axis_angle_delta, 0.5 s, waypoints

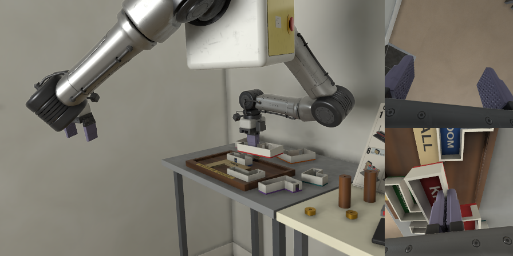R 129 -446 110, 0 -1 -100, -39 -92 0, 1. L 561 0 233, 0 -16 -99, -98 18 -3, 94. Base. Camera -282 861 462, 45 -87 -20, -89 -44 -6

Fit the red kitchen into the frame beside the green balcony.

right position: 5.2 3.1 -2.2; rotation: 0.02 0.03 -1.00 8.6; gripper: 0.0
left position: 0.0 0.0 0.0
base: 0.0 0.0 0.0
